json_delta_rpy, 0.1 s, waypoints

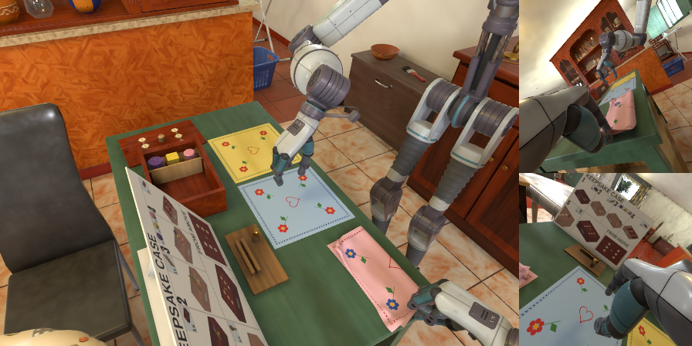R 599 -114 93, 1 1 -100, 100 -4 1, 33, tips 21 21 153, 21 95 154, 9 54 93. L 609 307 30, 8 -49 -87, -15 86 -49, 0, tips 22 -47 153, 25 -66 154, 9 -56 79. Base. Camera 1061 368 695, -44 -60 -67, -81 59 0

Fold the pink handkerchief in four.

{"right": {"position": {"x": 0.2, "y": 0.1, "z": 0.9}, "thumb": {"thumb_x": 0.3, "thumb_y": -0.6, "thumb_z": 0.0}, "index": {"index_x": -0.1, "index_y": 0.5, "index_z": -0.2}, "middle": {"middle_x": 0.0, "middle_y": 0.0, "middle_z": 0.1}}, "left": {"position": {"x": 2.1, "y": -14.0, "z": 20.0}, "rotation": {"roll": 8.2, "pitch": 1.3, "yaw": -0.4}, "thumb": {"thumb_x": 0.1, "thumb_y": -7.0, "thumb_z": -2.1}, "index": {"index_x": 0.7, "index_y": 5.0, "index_z": -1.8}, "middle": {"middle_x": 0.0, "middle_y": 0.0, "middle_z": -0.1}}, "base": {"forward": 0.3, "left": -0.2, "turn_left": 0.0}}
